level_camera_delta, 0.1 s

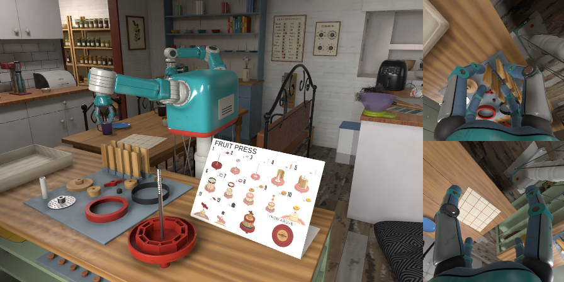R -260 314 2098, 0 100 0, -45 0 -90, 126, tips 0 -73 123, 72 0 123, 0 72 123, -72 0 123. L -523 389 1509, 0 100 0, 38 0 93, 48, tips 0 33 124, 28 0 124, 0 -28 124, -28 0 124. Base. Camera 632, 0 31 95, 100 0 0

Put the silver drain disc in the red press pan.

R500500500500500500500 L484518451499498501480t500490497i482500494m500518494r518500494 B500500500
